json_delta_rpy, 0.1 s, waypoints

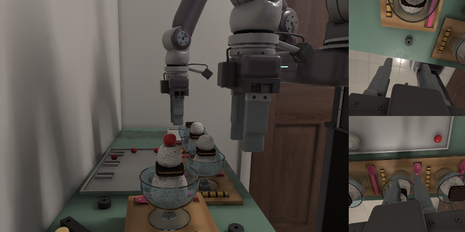R 416 -4 135, -1 0 -100, 14 -99 0, 28. L 324 332 172, 1 0 -100, 1 -100 0, 53. Base. Camera 448 701 272, -3 -98 -18, -100 3 1

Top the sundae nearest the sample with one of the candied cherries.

{"right": {"position": {"x": 39.5, "y": -37.2, "z": -28.0}, "rotation": {"roll": -0.1, "pitch": -0.6, "yaw": -4.0}}, "left": {"position": {"x": -0.1, "y": -0.4, "z": 0.1}}, "base": {"forward": 0.3, "left": -0.2, "turn_left": 0.0}}
